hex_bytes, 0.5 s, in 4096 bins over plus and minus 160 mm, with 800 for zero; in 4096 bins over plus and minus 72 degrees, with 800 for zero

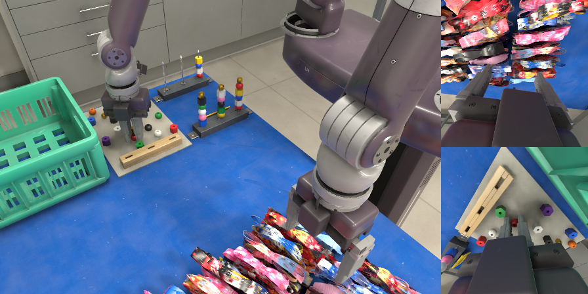R -208 547 630, 0 100 0, -100 0 6, 16. L 147 459 279, 0 100 0, -56 0 83, 94. Base. Camera 566, 0 68 73, 100 0 0

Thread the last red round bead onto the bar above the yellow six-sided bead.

56D6B35AB803801921FFE800800800800800800000800800800
